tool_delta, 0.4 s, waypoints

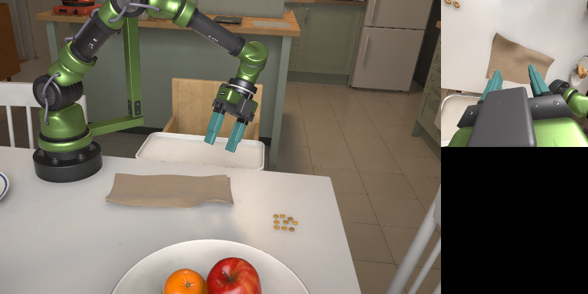R 18 403 842, -33 85 -40, -75 -50 -44, 58. Camera 529, 2 44 90, 100 -4 0

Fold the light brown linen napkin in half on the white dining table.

R517513494531491490500
